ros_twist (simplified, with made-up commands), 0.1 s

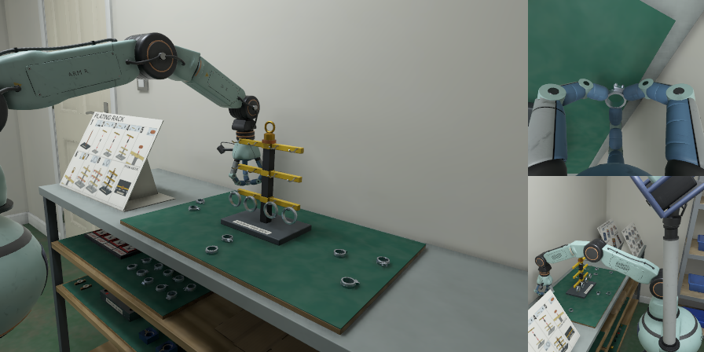R 683 -9 64, 9 -2 -100, 98 -16 9, 23, tips 0 -19 131, 17 9 131, -17 9 131. Base. Camera -154 -762 356, 75 62 -23, 64 -77 4

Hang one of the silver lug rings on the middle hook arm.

twist: {linear: {x: -0.142, y: 0.020, z: 0.041}, angular: {x: -0.24, y: -0.42, z: 1.02}}
gripper: {position: 0.008}
thumb: {thumb_x: 0.000, thumb_y: 0.000, thumb_z: 0.000}
index: {index_x: 0.000, index_y: 0.000, index_z: 0.000}
middle: {middle_x: 0.000, middle_y: 0.000, middle_z: 0.000}
cmd_vel: {linear: {x: 0.000, y: 0.000}, angular: {z: 0.00}}
